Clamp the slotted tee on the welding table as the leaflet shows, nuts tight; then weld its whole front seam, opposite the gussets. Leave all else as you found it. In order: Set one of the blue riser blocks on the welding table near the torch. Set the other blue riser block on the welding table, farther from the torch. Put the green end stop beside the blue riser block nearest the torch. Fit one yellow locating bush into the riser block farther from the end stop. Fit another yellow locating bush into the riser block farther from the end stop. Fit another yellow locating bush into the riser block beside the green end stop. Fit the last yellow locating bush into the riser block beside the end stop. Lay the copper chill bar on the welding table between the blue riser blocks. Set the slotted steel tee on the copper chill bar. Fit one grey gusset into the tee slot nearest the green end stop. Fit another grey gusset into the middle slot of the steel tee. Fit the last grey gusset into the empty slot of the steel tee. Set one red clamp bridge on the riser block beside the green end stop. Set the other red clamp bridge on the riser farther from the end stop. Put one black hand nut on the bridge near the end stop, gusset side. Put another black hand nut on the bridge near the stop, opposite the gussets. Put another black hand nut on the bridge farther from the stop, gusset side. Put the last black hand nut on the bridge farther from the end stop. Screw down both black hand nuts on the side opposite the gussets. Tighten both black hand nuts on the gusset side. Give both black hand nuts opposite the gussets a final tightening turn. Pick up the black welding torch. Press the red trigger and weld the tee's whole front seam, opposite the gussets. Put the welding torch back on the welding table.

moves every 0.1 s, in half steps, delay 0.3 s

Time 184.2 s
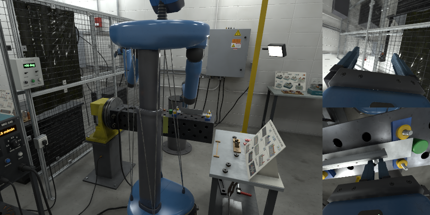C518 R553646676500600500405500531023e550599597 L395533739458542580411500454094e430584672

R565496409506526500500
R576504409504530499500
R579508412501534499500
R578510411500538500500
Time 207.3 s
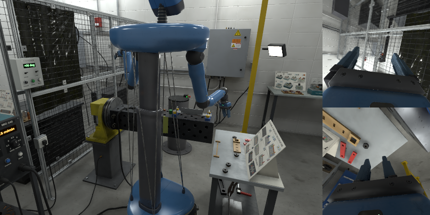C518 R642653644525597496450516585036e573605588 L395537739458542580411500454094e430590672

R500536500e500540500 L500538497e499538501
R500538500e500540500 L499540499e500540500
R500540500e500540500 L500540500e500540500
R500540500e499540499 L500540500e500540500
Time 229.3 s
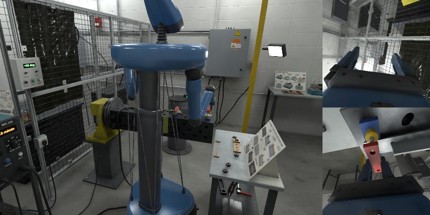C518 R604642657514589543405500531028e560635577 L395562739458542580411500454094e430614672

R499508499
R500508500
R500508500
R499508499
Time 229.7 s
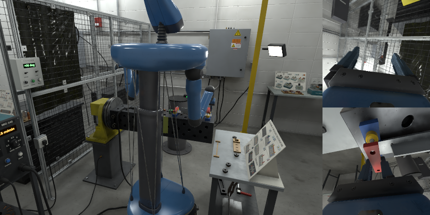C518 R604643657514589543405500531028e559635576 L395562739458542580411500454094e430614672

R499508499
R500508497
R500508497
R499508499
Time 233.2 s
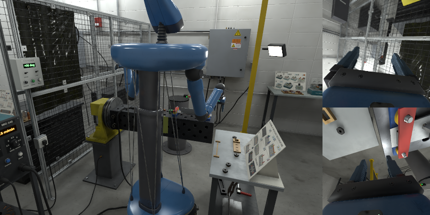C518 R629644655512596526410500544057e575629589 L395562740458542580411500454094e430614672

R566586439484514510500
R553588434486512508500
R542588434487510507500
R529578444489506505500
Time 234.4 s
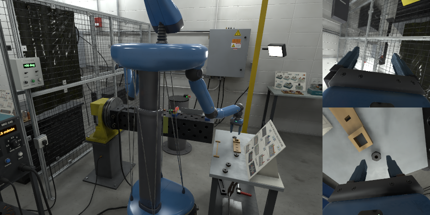C518 R658685628500600500420500560057e590623587 L395562739458542580411500454094e430614672

R503532503500502500500
R501544501
R500544500
R500536500
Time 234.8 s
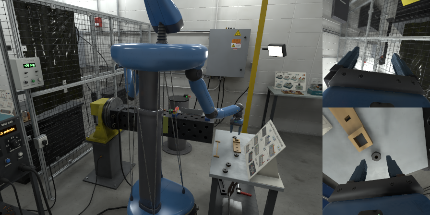C518 R659686628500600500420500560057e590623587 L395562739458542580411500454094e430614672

R500526500
R500516500
R500506500
hold
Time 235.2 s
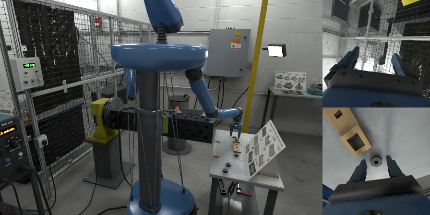C518 R659695628500600500421500561057e592622588 L395562739458542580411500454094e430614672

R500500500500500500460
R499500499501500501460
R500500500501500501460
R500500500500500500500
hold
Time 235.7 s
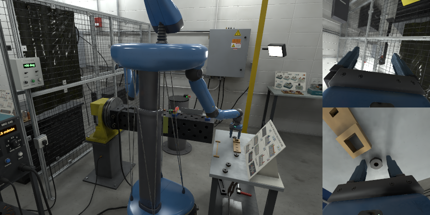C518 R659697628500600500421500561057e592622588 L395562739458542580411500454094e430614672

hold
R500498500500500500460
R500498500500500500463
hold
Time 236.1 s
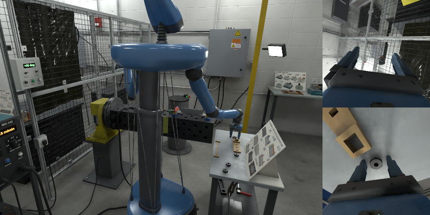C518 R659698628500600500421500561052e592622588 L395562739458542580411500454094e430614672

hold
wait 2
R500480500
R500464500
R499474499
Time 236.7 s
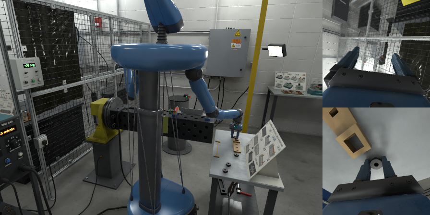C518 R659697628500600500421500561035e592622588 L395562739458542580411500454094e430614672

R499492499
hold
hold
hold
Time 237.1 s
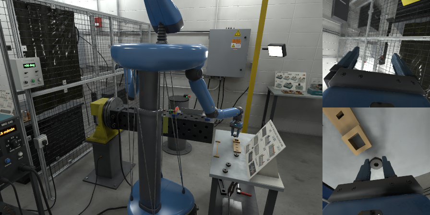C518 R659692628500600500421500561035e591622587 L394562739458542580411500454094e430614672

R500498500
R500492500e499494499 L499494499e500494500
R500482500e499484499 L500482500e500482500
R499472499e499472499 L500470500e500470500
R499462499e499464499 L500462500e500462500
R500452500e499460499 L499452499e497454506
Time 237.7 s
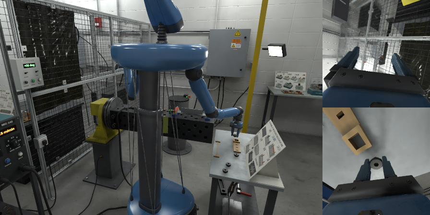C518 R659692628500600500421500561035e591622587 L395562739458542580411500454094e430614672

R500448500e499460499 L499450499e496452507
R500454500e500460500 L500456500e499458501
R500460500e500460500 L500460500e500460500
R500460500e500460500 L500460500e500460500
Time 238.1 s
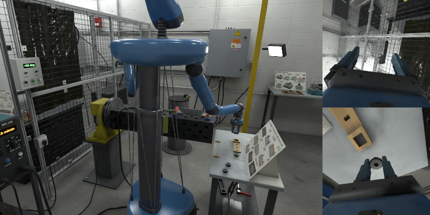C518 R659684628500600500421500561035e591615587 L395553739458542580411500454094e429605673

R500458500e499460499 L500458500e500460500
R500460500e500460500 L499460499e501462499
R500460500e500460500 L499460499e501462499
R500458500e500460500 L500458500e500460500
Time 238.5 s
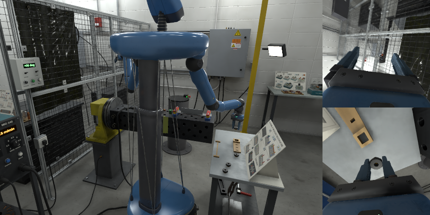C518 R659674628500600500421500561035e591606587 L395544739458542580411500454094e429596673

R500458500e499460499 L500458500e500460500
R500460500e499460499 L500460500e501460499
R499460499e499460499 L500460500e500460500
R499462499e500460500 L501462499e501462499
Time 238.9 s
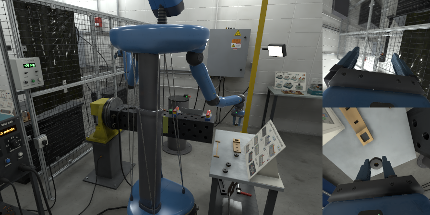C518 R659665628500600500421500561035e591597587 L394535739458542580411500454094e429587674

R501460499e500460500 L500460497e501462499
R501460499e500460500 L499460499e500460500
R500462500e500460500 L500462500e501462499
R500470500e500460500 L500470500e504468493
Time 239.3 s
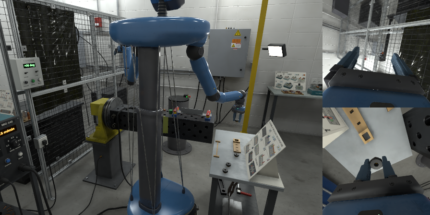C518 R659657628500600500421500561035e591588587 L395527739458542580411500454094e429578673

R500480500e501468501 L500480500e504478490
hold
R500498500
hold
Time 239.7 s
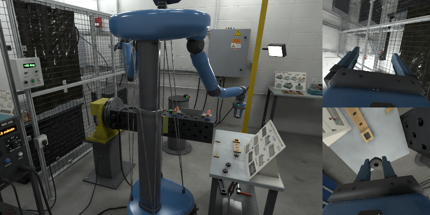C518 R659648628500600500421500561035e591579587 L395518739458542580411500454094e429570673

hold
hold
R483486525500486500500
R464474555500470500500
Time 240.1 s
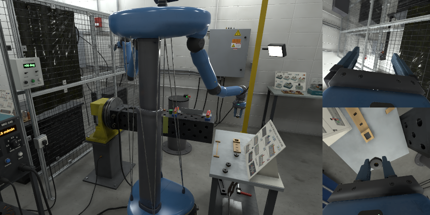C518 R659648628500600500421500561035e591577587 L395517739458542580411500454094e430569672

R447472577500458500500
R434476590500450500500
R422480592500446500500
R417484589500446500500
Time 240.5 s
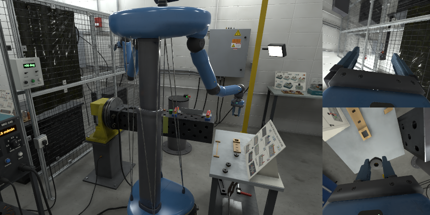C518 R655645634500600500414500551035e589578589 L395517739458542580411500454094e430569672

R412486585501446501500
R408486581501446501500
R404486576500446500500
R400488569500446500500
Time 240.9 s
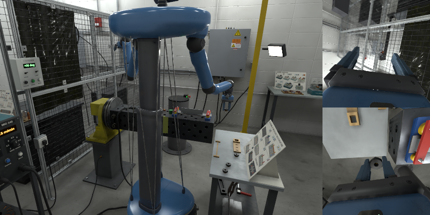C518 R639641654500600499401501514035e583578597 L395517740458542580411500454094e430569672

R396490565501444501500
R393490559501444501500
R390490554500446500500
R388492548500446500500
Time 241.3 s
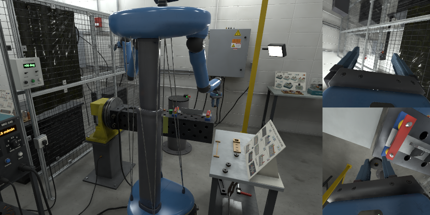C518 R618638671501600500404501473035e575578603 L395517739458542580411500454094e430569672

R383494541500446503500
R383494535500446503500
R381494529500444500500
R379496522500446500500
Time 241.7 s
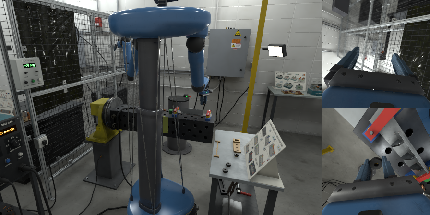C518 R596636682501600500420501439035e566577608 L395517739458542580411500454094e430569672

R378498515501446501500
R378500509501446501500
R384504504500448500500
R394510500500452500500
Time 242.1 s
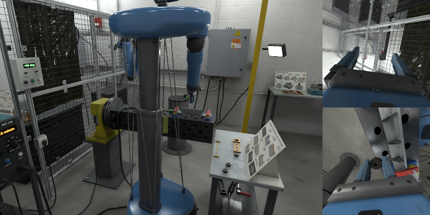C518 R567635690501600500457500410035e556577611 L395517739458542580411500454094e430569672

R425522497499468501500
R460532497499482501500
R486522497
hold
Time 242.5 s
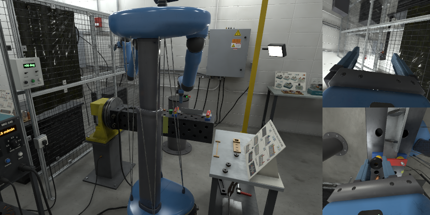C518 R541636691501600500496500400035e546577611 L395517739458542580411500454094e430569672

hold
hold
hold
hold
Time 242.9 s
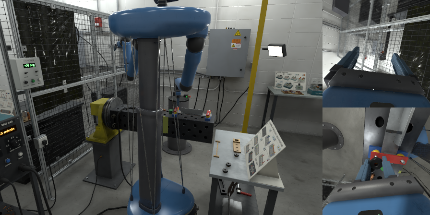C518 R536641690500600500504500400035e544577611 L395517739458542580411500454094e430569672

R500500500
R501502501501500501500
R501506501
R500508500
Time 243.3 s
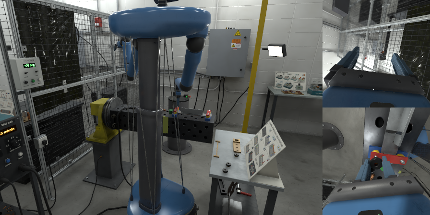C518 R536641690500600500503500400035e544577611 L395517739458542580411500454094e430569672

R500510500
R500510500
R500510500
R500510500
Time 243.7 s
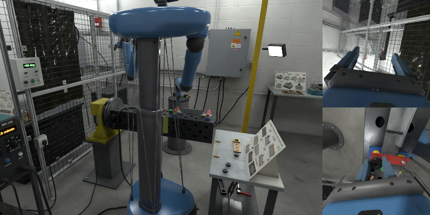C518 R536642691500600500503500400035e544577611 L395517739458542580411500454094e430569672

R500510500
R500508500
hold
hold
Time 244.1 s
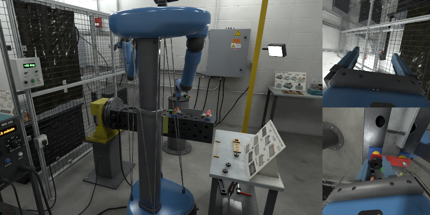C518 R536645691500600500503500400035e544577611 L395517739458542580411500454094e430569672

hold
R500504500500550500500
R500504500500598500500
R500504500500614500500
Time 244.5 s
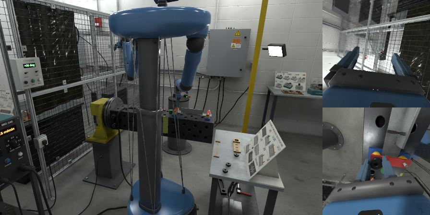C518 R536645691500600500503500400035e544577612 L395517739458542580411500454094e430569672

R499504501500616500500
R499504501500618500500
R499504501500618500500
R499504501500618500500
